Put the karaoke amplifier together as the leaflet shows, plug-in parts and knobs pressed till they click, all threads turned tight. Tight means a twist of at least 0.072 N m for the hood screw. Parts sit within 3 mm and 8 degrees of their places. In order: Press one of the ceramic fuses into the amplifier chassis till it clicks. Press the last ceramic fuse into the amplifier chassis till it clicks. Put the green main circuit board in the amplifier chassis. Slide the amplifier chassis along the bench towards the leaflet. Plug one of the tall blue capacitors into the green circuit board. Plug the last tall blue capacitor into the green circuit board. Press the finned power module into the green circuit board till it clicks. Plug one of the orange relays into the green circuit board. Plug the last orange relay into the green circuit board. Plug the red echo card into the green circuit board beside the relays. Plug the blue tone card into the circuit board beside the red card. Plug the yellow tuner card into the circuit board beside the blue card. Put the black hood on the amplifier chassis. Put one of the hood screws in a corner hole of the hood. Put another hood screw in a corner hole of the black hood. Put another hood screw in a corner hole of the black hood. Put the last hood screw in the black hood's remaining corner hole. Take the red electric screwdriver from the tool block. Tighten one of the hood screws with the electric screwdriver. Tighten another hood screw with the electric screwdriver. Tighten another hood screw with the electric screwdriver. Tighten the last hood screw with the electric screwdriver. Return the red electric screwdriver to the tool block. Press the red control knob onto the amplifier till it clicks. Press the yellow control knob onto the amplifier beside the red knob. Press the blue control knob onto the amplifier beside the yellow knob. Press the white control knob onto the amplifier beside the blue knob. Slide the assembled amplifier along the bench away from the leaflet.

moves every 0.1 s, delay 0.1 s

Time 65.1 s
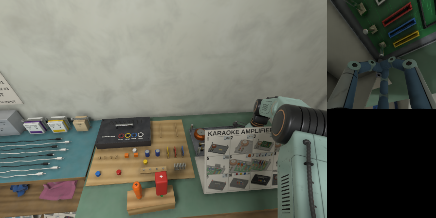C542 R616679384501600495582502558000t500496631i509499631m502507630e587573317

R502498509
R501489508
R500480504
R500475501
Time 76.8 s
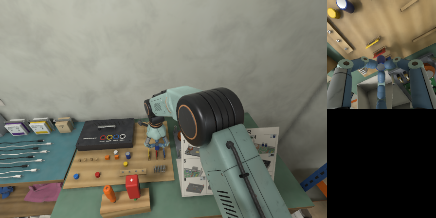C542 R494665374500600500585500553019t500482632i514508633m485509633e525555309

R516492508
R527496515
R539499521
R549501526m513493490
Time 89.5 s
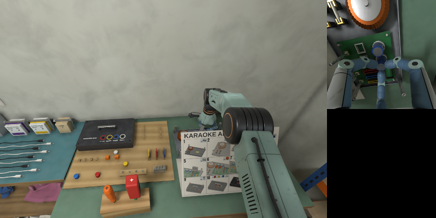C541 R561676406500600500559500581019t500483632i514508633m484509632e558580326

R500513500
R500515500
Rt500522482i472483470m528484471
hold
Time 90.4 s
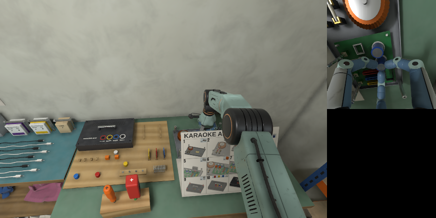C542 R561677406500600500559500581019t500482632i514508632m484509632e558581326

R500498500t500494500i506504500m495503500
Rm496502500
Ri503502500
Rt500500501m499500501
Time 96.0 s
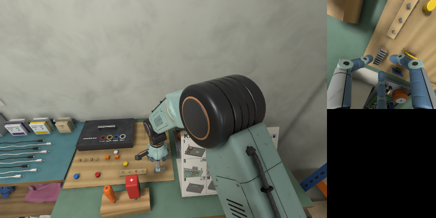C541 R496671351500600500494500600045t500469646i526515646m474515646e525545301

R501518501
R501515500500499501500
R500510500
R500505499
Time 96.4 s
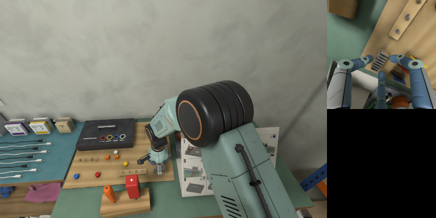C542 R496679352500600500491500600045t500469646i526515646m474515646e524549304

hold
hold
Rt500505500i496498500m504498500
hold
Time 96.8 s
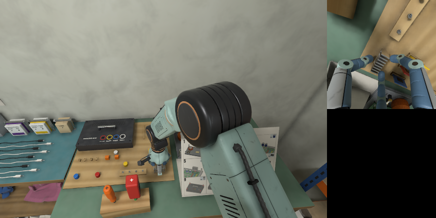C542 R496679351500600500491500600043t500471646i526515646m474515647e524549304

Rt500505500i496498500m504498500
Rt500505500i496498500m504498500
Rt500505500i496498500m504498500
Rt500505500i496498500m504497500
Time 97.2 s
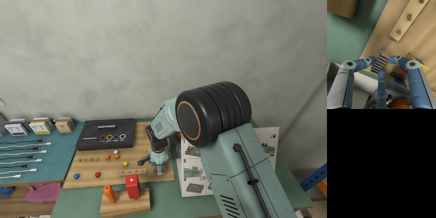C542 R496679351500600500491500600031t500477646i521513646m479512647e524549304

Rt500505500i496497500m504497500
Rt500501499i499499499m501499499
Rt500504497i495496497m505497497
Rt500508496i490494495m510494495
Rt500511496i489492495m511493495
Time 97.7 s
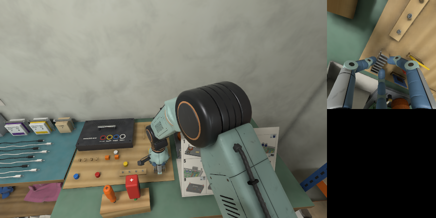C542 R496679351500600500491500600026t500479646i518512646m483511646e524549304

Ri492493496m507494496
Rt500511496i496494498m505493497
Rm503493498
Rt500510496i497493498
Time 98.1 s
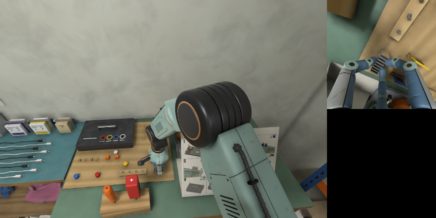C542 R496679351500600500491500600020t500479646i514510644m487510644e524549304

R500499500
R500491500i498492497m502492497
R500481499
R501471493
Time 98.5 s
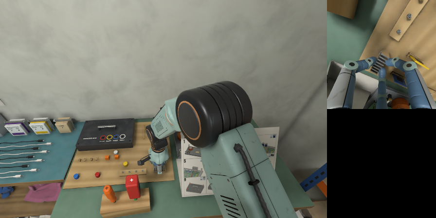C542 R496675351499600500491500600020t500479647i514510644m486509644e525546302

R501463487
R501458479t500511495i499492498m501493498
R502457472
R502462469500500499500
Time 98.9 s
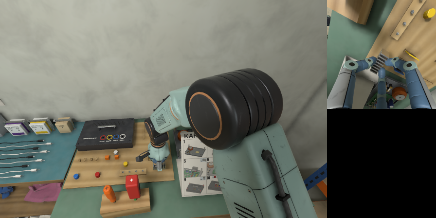C542 R497660344499600500491500600020t500479647i514509644m486509644e529533290

R502469470
R502479477i500493499m500493499
R501487484
R501494492
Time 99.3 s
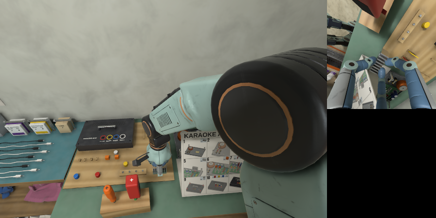C541 R497648333500600501491499600021t500478647i515509645m486509645e533524280

hold
R500500500
hold
hold
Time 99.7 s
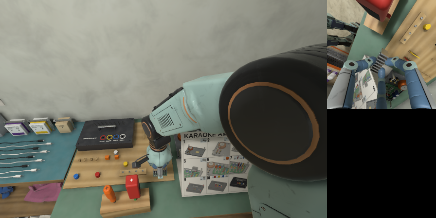C542 R498647332500600500491500600021t500478647i515509645m485509645e533524279

B500496500
Rt500512494m501492498 B500489500
B501481500
B501474500
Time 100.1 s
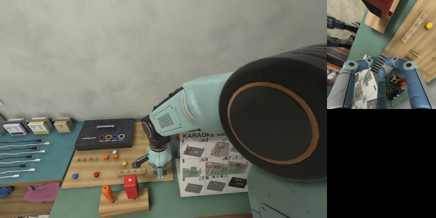C541 R498647332500600500491500600021t500478646i515509645m485509645e534524280

B501470500
B501469500
B501469500
B501473501
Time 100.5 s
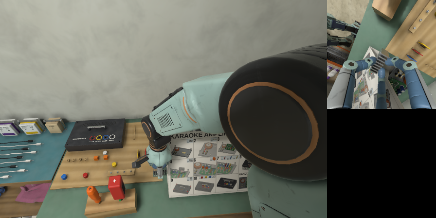C542 R498647332500600500491500600021t500478646i515509645m485509645e533524280

B501478501
B500484500
B500492500
hold
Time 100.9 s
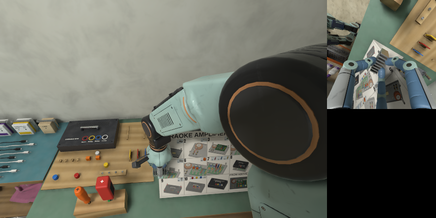C542 R497647332500600500491500600021t500478646i515509645m485509645e532524279

hold
hold
hold
hold
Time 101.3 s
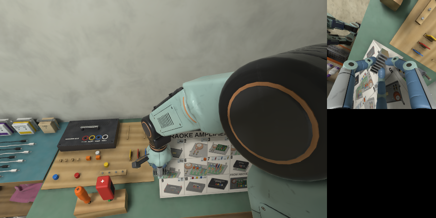C542 R498647332500600500491500600021t500478646i515509645m485509645e533524279

hold
hold
R500488500
R500474500
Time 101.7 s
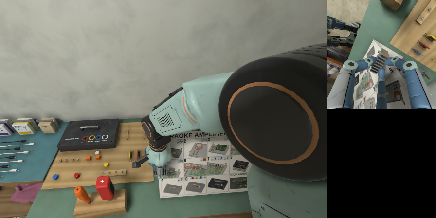C542 R498645332500600500491500600021t500478646i515509645m485509645e534523278

R500459500
R500448500
R500442500
R500438500
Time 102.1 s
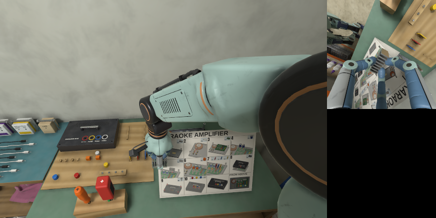C542 R498624332500600501491499600021t500478646i515509645m485509645e540517269

R500441500
R500448501
R500459501
R501473502
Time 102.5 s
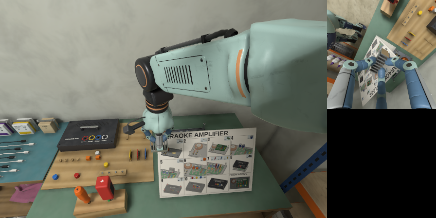C541 R498601332500600501491499600021t500478646i515509645m485509645e544514261

R505487509
R511498519
R519506531499500500500
R526510541498500500500
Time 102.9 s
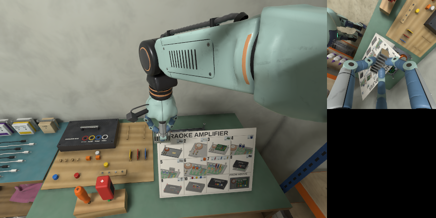C541 R503598340500600500491500600021t500478646i515509645m485509645e544516266

R530513547
R532516550499500499500
R533519551499500499500
R533522551
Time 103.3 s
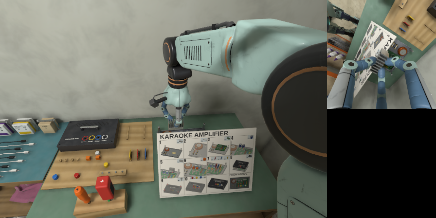C541 R516605361500600496491504599021t500478646i515509645m485509645e543524282

R532525550500500500500
R531528549499500500500
R530531547
R529534545500500499500
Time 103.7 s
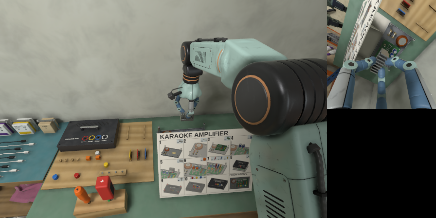C542 R530617382500600494491506599021t500478646i515509645m485509645e545539301

R527538543500500499500
R526543541
R523547537500501500500
R520550533
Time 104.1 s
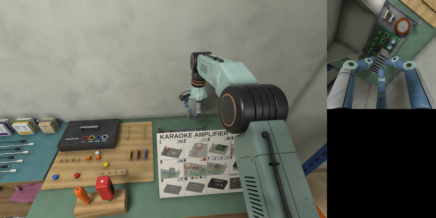C542 R542635400500600493491507599021t500478646i515509645m485509645e549562318

R517555527
R513558522
R509557516503500499500
R505551510
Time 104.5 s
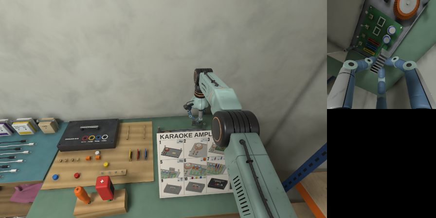C542 R548659409501600494491506599021t500478646i515509645m485509645e552588327

R502539505503500500500
R500527502
R499512501
hold
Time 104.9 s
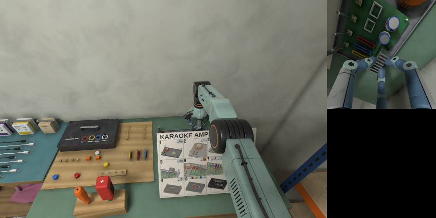C542 R548672411501600496491504600021t500478646i515509645m485509645e552594328

R500500501
hold
R500500500
hold
R499503499499499499500
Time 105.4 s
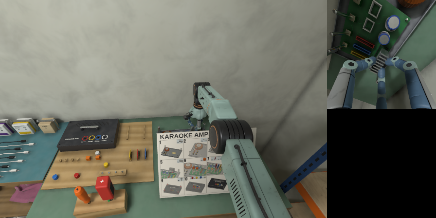C542 R548672411501600496491504600021t500478646i515509645m485509645e552594328

R500507498499498498500
R500509498
R500507500t500510496i499496499m501496499
R500505500t500503499i500498500m500498500
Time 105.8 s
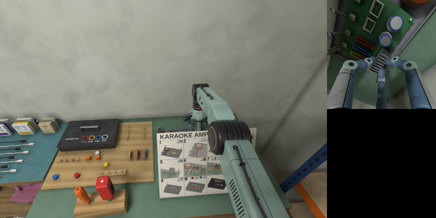C541 R548674411502600495490505599021t500478646i515509645m485509645e551596328

Rt500499500i501500500m499500500
Rt500496500i503501500m497501500
Rt500495500i505502500m495502500
Rt500492500i511505501m489505501
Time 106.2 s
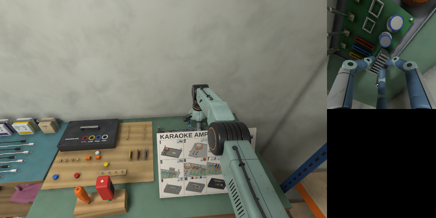C542 R548675410502600495490505599025t500476646i516510645m484510645e551597328

Rt500495500
Ri507503501m493503501
hold
hold
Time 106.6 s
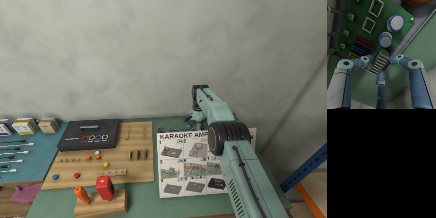C542 R548675410502600495490505599044t500470646i526515646m474515646e551597328

R500499500
R500492500
R500485500
R500485502501500501500
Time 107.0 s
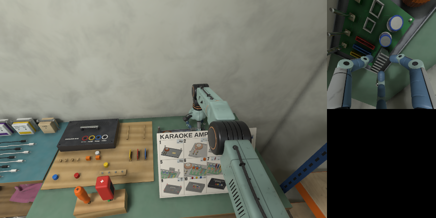C542 R548672410502600495490505599044t500470646i526515646m474515646e551594328

R499490505503500501500
R499494510506500501500
R499497512507500502500
R500499509
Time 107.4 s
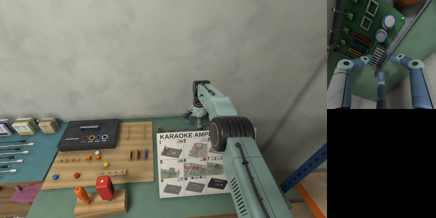C542 R548669414500600503490497599044t500470646i526515646m474515646e552590327

hold
hold
hold
R500504500501500500500
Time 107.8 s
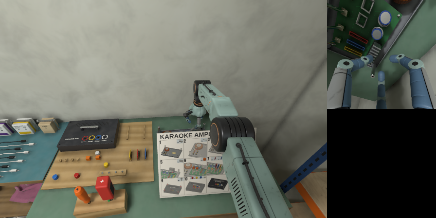C542 R548669415500600504490496599044t500470646i526515646m474515646e552591328

R500509500
R500510499
R500511498t500499501
R500515498
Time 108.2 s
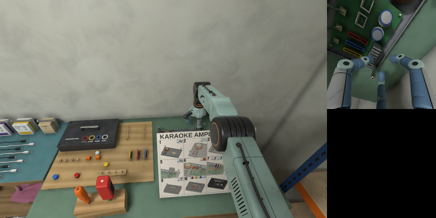C541 R548671415500600504490496599043t500471645i526515646m474515646e552590328

R500516499
R500514501t500497502
Rt500494504
Rt500492504
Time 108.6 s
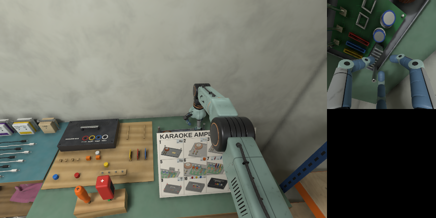C541 R548672415500600504490496599041t500474644i526515646m474515646e552591328

hold
R500511502t500490505
R500502501t500489505
R500492501t500489505
R500485501t500488504
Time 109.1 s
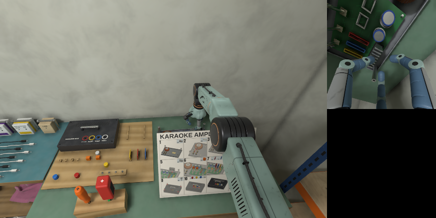C542 R548671414500600503490497599043t500471647i526515646m474515646e552589327

R500480501t500498500
R500487500t500504498
Rt500506497
hold
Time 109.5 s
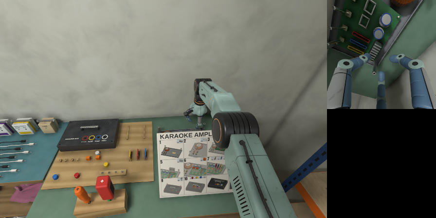C542 R548666414500600505490495599046t500467648i526515646m474515646e552585327

Rt500502499
hold
B500503500
B499508500
B499514500
